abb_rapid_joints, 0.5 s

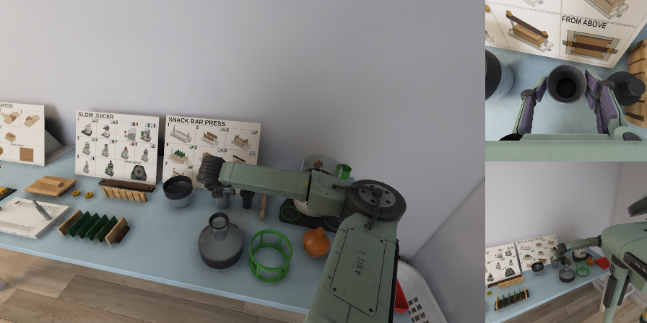R joints 16 94 -92 113 -121 77 77, 697 356 79, 52 24 -82, 43 -90 0, 64. Torso joints 618. Base. Camera 235 39 605, 73 36 -58, 45 -90 0
MoveAbsJ [16.0,94.2,-92.1,113.5,-121.0,76.8,76.9], vmax, fine, tool0;
g_MoveTo 64.0;
Set_torso [618.2];
Set_base [0.0,0.0,0.0];

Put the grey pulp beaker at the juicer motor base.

MoveAbsJ [16.2,93.9,-92.4,113.6,-121.5,76.4,77.1], vmax, fine, tool0;
g_MoveTo 46.9;
